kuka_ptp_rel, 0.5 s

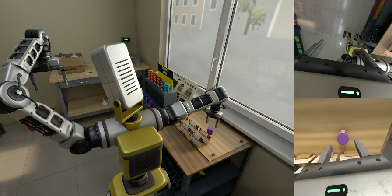R joints 29 110 -78 72 -52 55 32, 163 -701 111, 0 0 -100, -99 -17 0, 70. L joints 8 146 26 86 -29 115 -159, 271 298 584, 0 0 -100, 0 -100 0, 110. Torso joints 467. Base. Camera -520 172 874, 80 -37 -48, -42 -91 0

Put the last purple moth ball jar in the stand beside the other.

R: PTP_REL {A1 -0.72, A2 -6.10, A3 -3.85, A4 -3.99, A5 1.77, A6 -4.84, A7 -1.56}
L: PTP_REL {A1 0.03, A2 -0.05, A3 -0.02, A4 0.04, A5 -0.02, A6 -0.01, A7 0.00}
